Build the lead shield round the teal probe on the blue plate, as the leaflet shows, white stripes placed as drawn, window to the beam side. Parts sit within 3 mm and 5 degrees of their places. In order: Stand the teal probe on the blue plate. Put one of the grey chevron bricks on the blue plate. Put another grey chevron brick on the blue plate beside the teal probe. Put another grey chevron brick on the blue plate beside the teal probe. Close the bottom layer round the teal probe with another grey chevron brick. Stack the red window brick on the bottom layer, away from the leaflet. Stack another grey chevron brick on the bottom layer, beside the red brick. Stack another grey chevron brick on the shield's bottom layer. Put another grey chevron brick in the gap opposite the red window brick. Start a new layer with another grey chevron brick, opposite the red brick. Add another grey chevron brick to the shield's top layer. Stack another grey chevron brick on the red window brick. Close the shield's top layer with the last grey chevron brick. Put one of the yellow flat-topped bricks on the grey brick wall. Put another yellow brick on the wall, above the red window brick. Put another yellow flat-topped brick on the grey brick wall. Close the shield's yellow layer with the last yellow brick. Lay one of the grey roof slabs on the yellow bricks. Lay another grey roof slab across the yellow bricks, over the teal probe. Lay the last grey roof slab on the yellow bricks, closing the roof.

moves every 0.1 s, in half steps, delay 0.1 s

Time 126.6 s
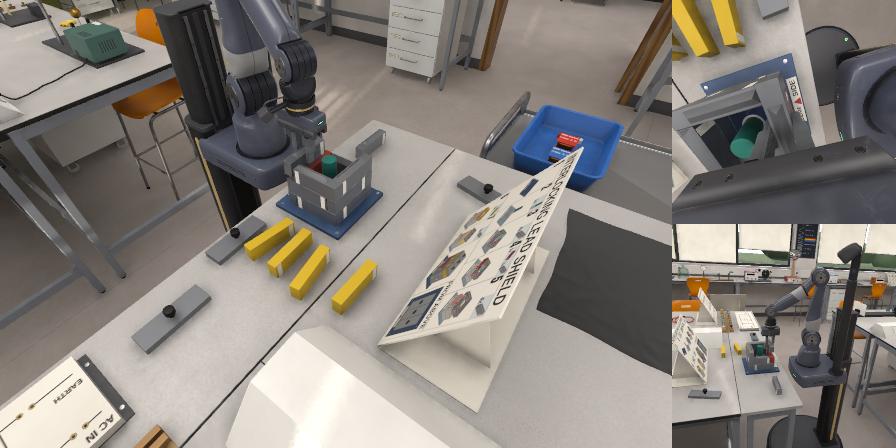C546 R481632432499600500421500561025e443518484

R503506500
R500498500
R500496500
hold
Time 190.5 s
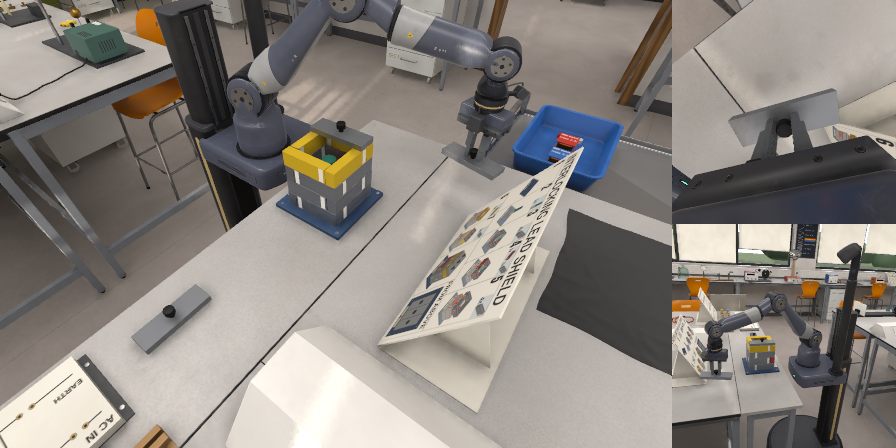C546 R579630436500600500565500424022e503543462

R404448525502492501500
R403446519500492500500
R403442512500494500500
R407440507500494500500
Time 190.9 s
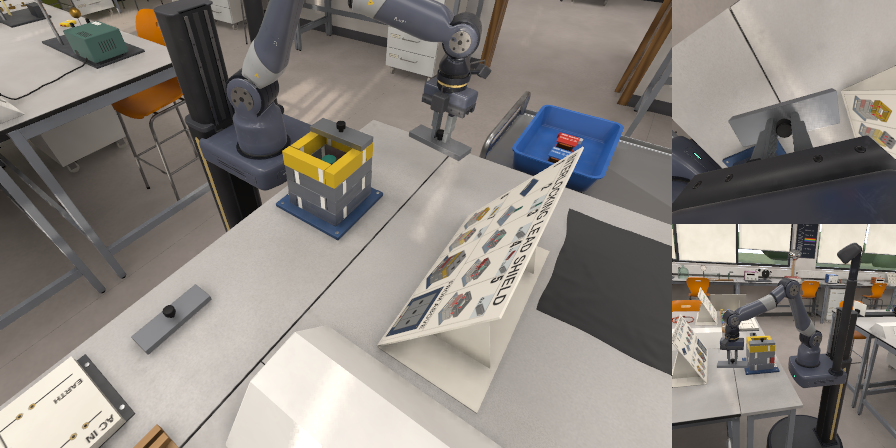C546 R558620441500600500569500427022e484529468

R408438503500494500500
R407438497500494500500
R406440492500494500500
R404442488500494500500
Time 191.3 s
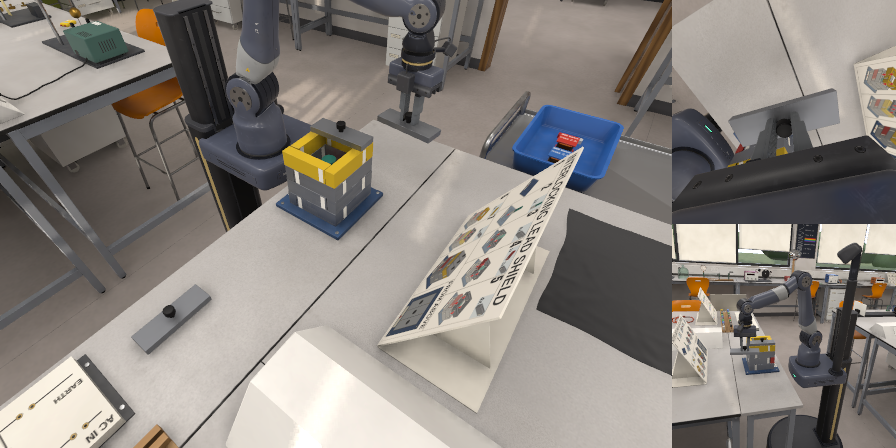C546 R538608441500600500572500431022e465521474

R405448483500494500500
R402454477502494501500
R401462468502494501500
R405474461499494502500
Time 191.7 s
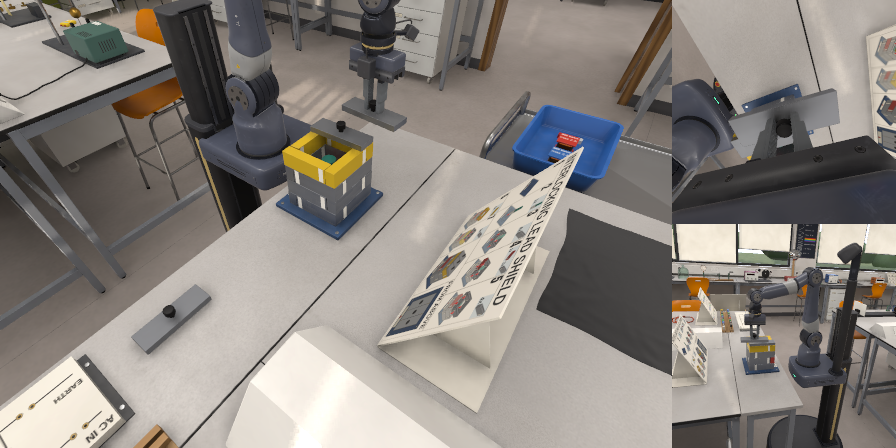C546 R519600437500600501575500434022e451518479

R407488455499492502500
R415500453500494500500
R433510459500496500500
R453520472
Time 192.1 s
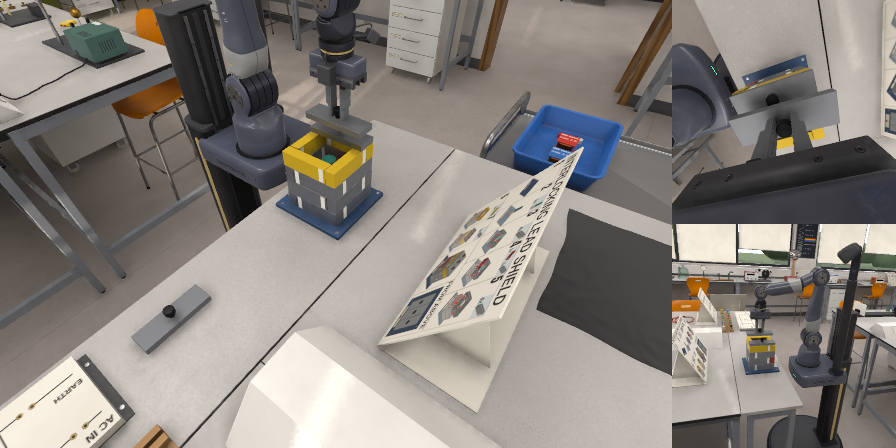C546 R498601427500600501579500438022e442518485

R473520482499498502500
R489514492
R498504496
hold
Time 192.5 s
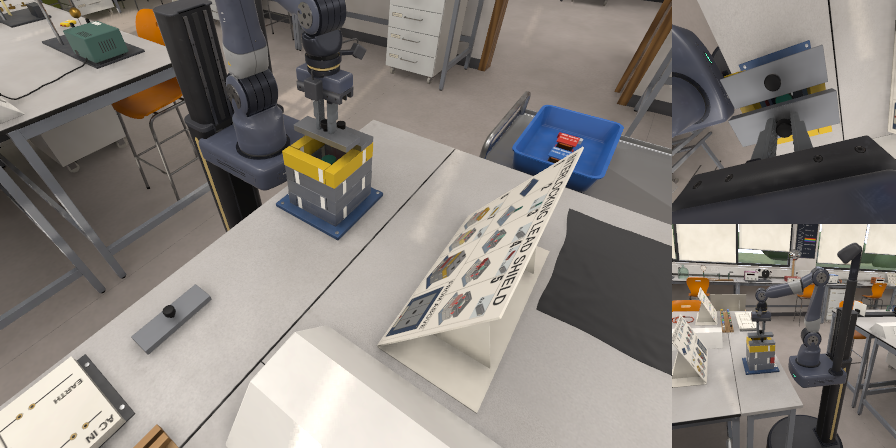C546 R495606425500600500579500439022e442518484

R498492499
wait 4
R500494500
hold
hold
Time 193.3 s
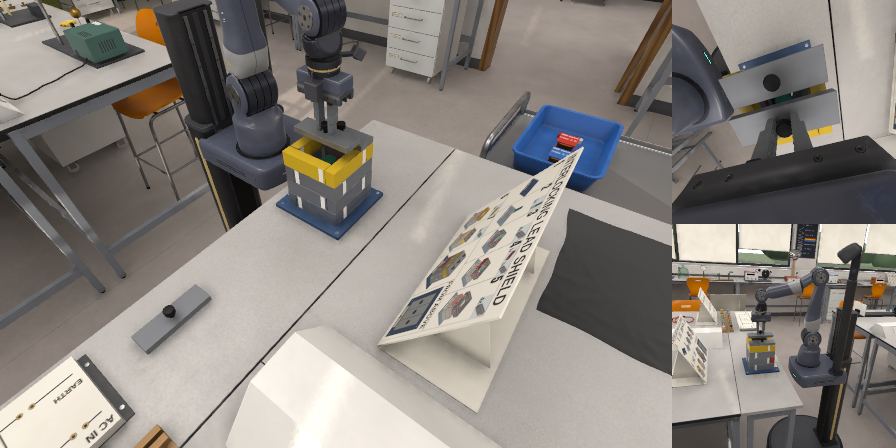C546 R495606425500600500579500439022e443518484

hold
R500496500
R500502503
R502510504500498500500
R502516507
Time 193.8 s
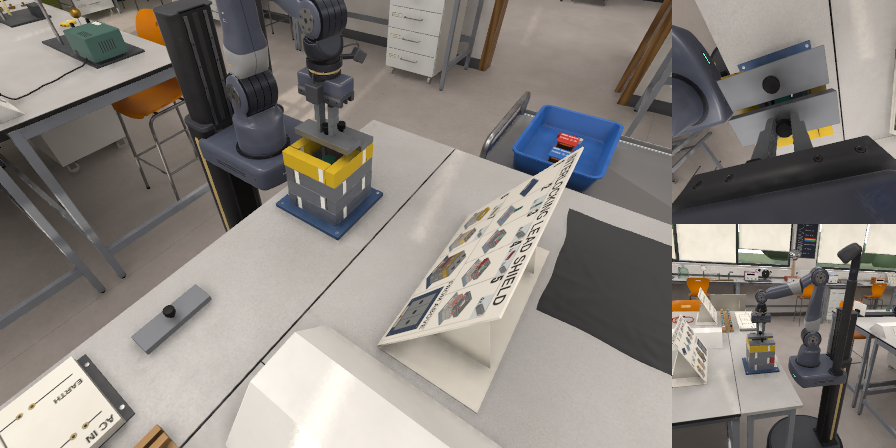C546 R495608425500600500579500439022e443518483

R501516506
R500510503
R500504500
hold
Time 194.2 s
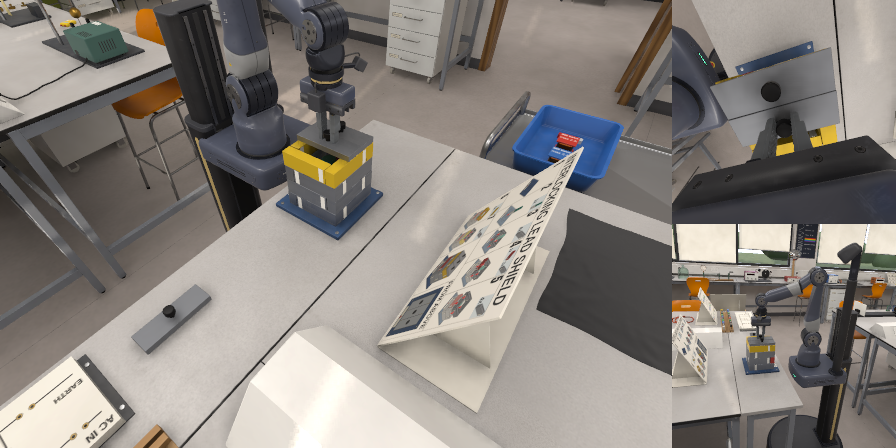C546 R496612426500600500580500439022e444518482

R497496500
hold
hold
R498492499500500500500
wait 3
R499500502500500500519
hold
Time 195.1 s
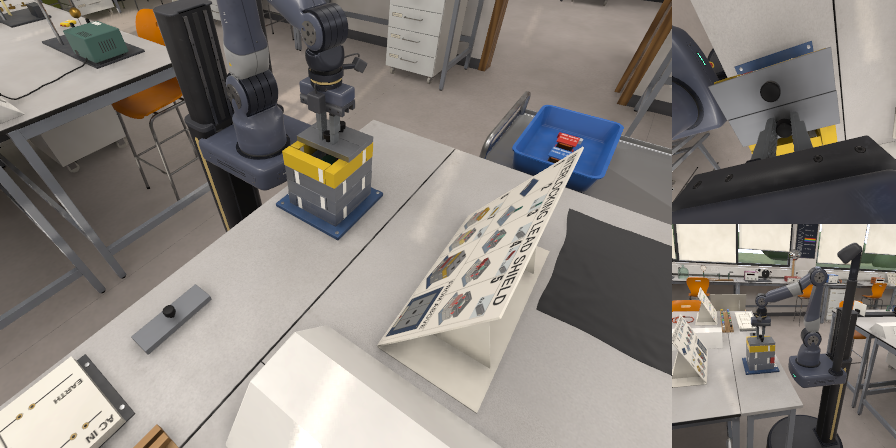C546 R496613426500600500580500439022e444518482

hold
hold
R500494500
R500482500502500501500
